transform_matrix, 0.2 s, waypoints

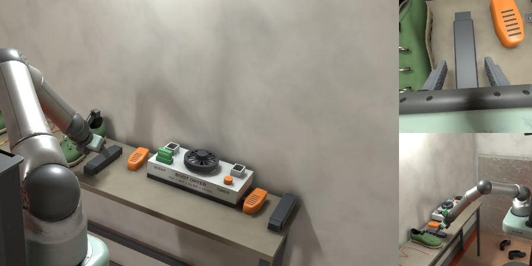R 630 306 68, 64 1 -77, 1 -100 0, 64. Base. Camera -630 -595 975, 82 34 -46, 43 -90 10
matrix: 0.767 0.010 0.641 0.630 0.006 -1.000 0.008 0.306 0.642 -0.002 -0.767 0.068; gripper: 0.064
base: 0.000 0.000 0.000

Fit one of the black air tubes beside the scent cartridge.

matrix: 0.767 0.009 0.642 0.630 0.005 -1.000 0.008 0.306 0.642 -0.003 -0.767 0.045
